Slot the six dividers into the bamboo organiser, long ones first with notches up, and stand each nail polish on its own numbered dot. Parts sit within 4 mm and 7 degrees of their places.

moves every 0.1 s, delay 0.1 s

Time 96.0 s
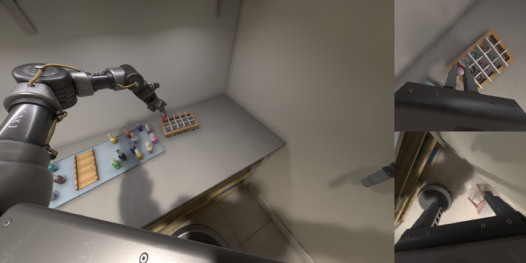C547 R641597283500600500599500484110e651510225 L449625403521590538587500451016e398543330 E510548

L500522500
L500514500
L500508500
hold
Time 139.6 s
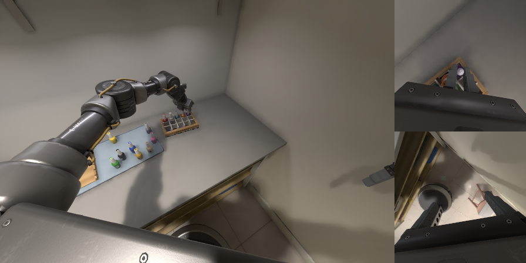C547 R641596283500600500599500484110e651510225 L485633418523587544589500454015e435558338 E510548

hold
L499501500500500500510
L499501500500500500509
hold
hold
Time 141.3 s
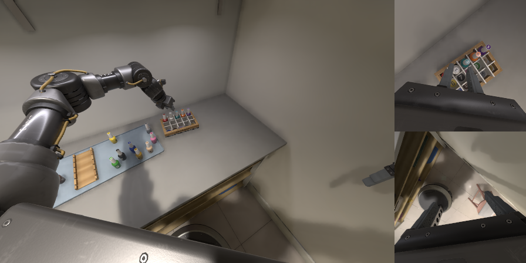C547 R641596283500600500599500484110e651510225 L457620404520587545591500459030e400549331 E510548

L449505475499497500500
L448505475499497501500
L447504475499497501500
L448504475498497500500
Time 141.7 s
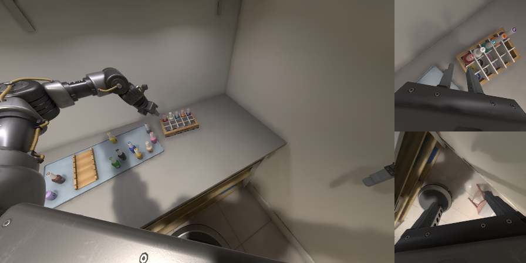C547 R641596283500600500599500484110e651510225 L436622394517588544593500463030e381550320 E510548

L448504475498497500500
L448504475499497500500
L449504476499497501500
L448504475499497501500
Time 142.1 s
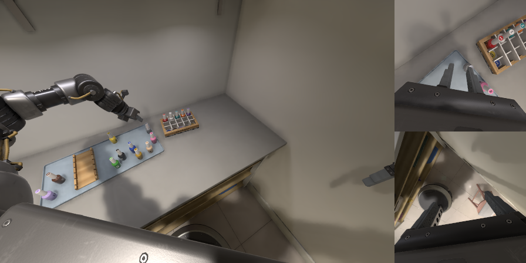C547 R641596283500600500599500484110e651510225 L414624383515589544594500467030e366551306 E510548

L449504476499497500500
L450504476499497500500
L453503477499497500500
L462503481499498500500
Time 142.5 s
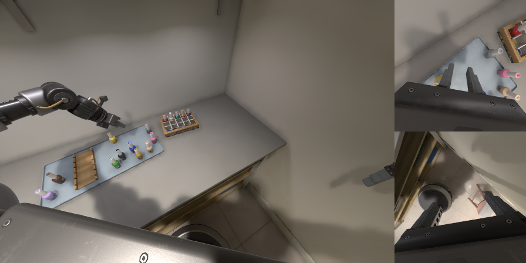C547 R641596283500600500599500484110e651510225 L395625374513589543596500471030e355551291 E510548

L472502487
L483501493499499500500
L492501496
L497501498
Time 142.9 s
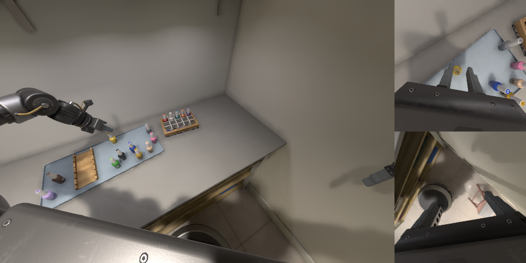C547 R641596283500600500599500484110e651510225 L380626367512590542596499473030e350551282 E510548

L499502500
L500502500
hold
hold
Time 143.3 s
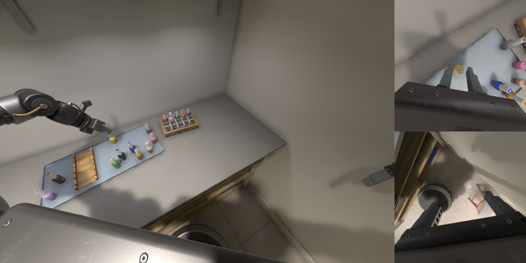C547 R641596283500600500599500484110e651510225 L379627367512590542597499474030e350551281 E510548

hold
L501505500
L501511499
L500516499
L500517500
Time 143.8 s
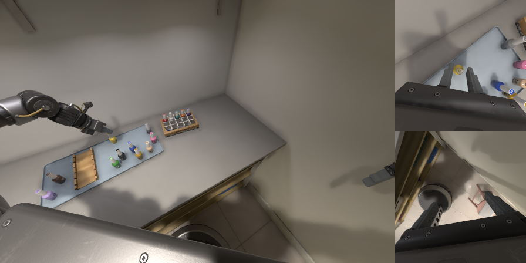C547 R641596283500600500599500484110e651510225 L380629366512590542596499474030e350552282 E510548

L500513500
L500508500
hold
hold
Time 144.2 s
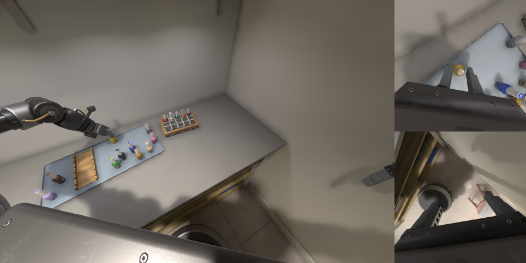C547 R641596283500600500599500484110e651510225 L380635366512590542597499474030e350553282 E510548

hold
L500500500501500501470
hold
L500500499500500500500
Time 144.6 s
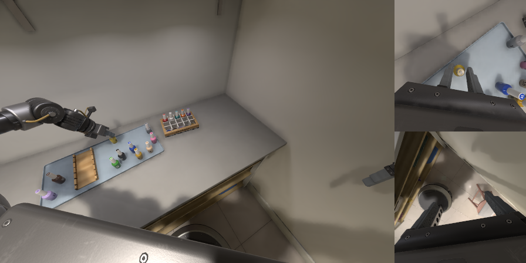C547 R641596283500600500599500484110e651510225 L380635366511590543596500474022e350554282 E510548

hold
hold
hold
L500495500
L500486500e499493500
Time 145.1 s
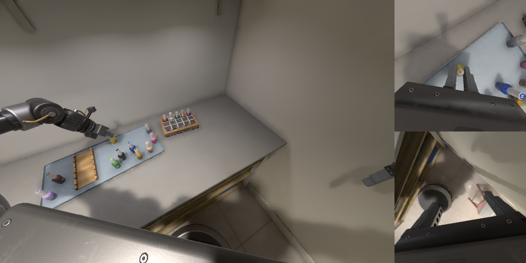C547 R641596283500600500599500484110e651510225 L380635366511590542597500474016e350554282 E510548

L501473501
L504458501
L514454504500502500500
L528456511500504500500
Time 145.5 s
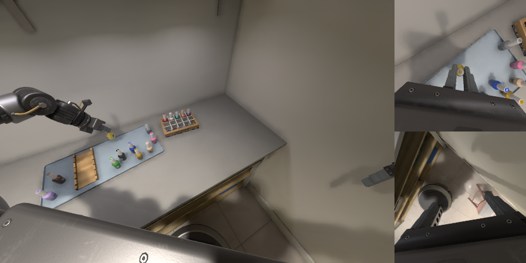C547 R641597283500600500599500484110e651510225 L381622366512590543596500474016e350551281 E510548

L542469516499506500500
L551481520499507500500
L554492521500508500500e523493537
L555497521500508500500e525493537
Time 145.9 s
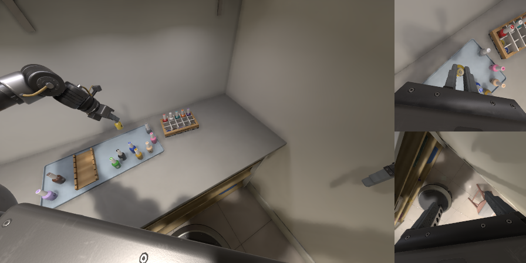C547 R641597283500600500599500484110e651510225 L398611373515590541594500465016e355547291 E510548

L556499520500509500500e528494537
L555500520500509500500
L555499520501509500500
L555499521501508500500
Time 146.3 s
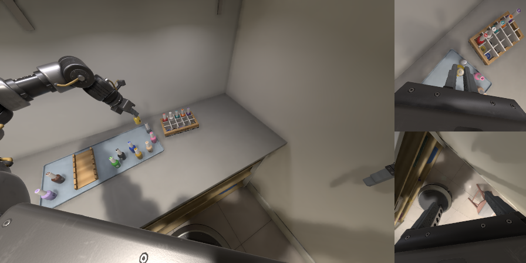C547 R641596283500600500599500484110e651509225 L421610382520590539589500454016e367544307 E510548

L554500520500508500500
L554500520500508500500
L548500517500507500500
L537499513500505500500
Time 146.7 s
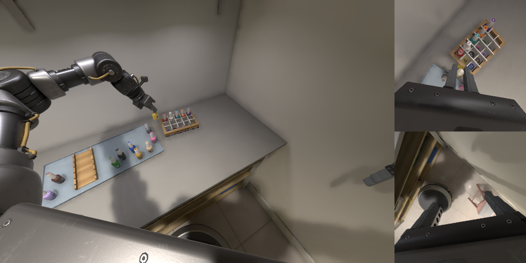C547 R641596283500600500599500484110e651509225 L444610390524590536583500444016e382543321 E510548

L523499508501503499500
L512499504
L504500502500501500500
L502501501
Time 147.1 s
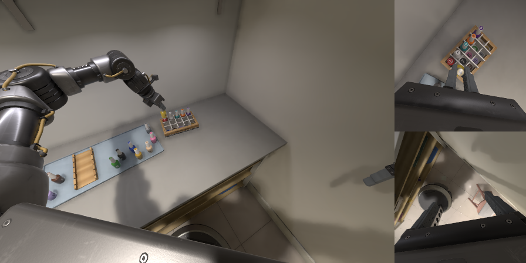C547 R641596283500600500599500484110e651509225 L452610394526590536580500441016e391544326 E510548

L501501500500500500500
L500501500
hold
hold
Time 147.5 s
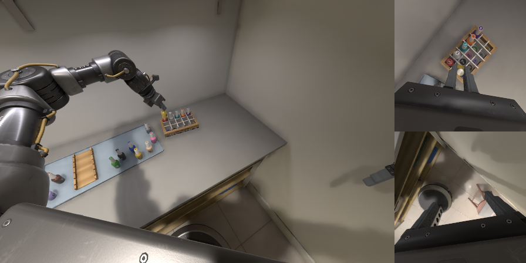C547 R641596283500600500599500484110e651509225 L453610394526590535580500440016e391544327 E510548

hold
L500508499
L501516499
L500527499
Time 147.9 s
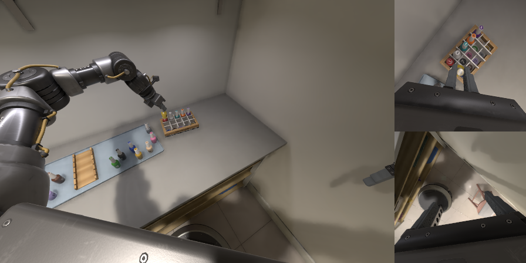C547 R641596283500600500599500484110e651509225 L453612394526590535580500440016e391544327 E510548

L500533500
L500534500
L500529500
L500523500
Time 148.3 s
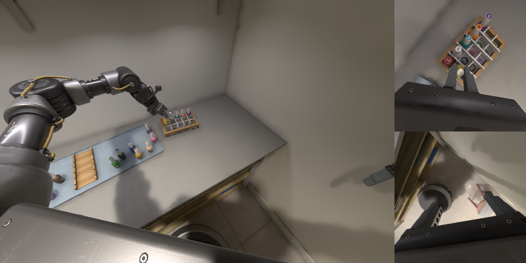C547 R641596283500600500599500484110e651509225 L453625394526590535580500440016e392551327 E510548

L500518499e501507500
L500513500
L500507500
L500503500
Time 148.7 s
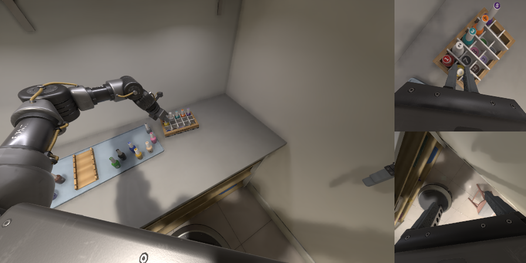C547 R641596283500600500599500484110e651510225 L453633394526590535580500440016e393556327 E510548

hold
hold
L499502500499500500510
L499502500499500500508
hold
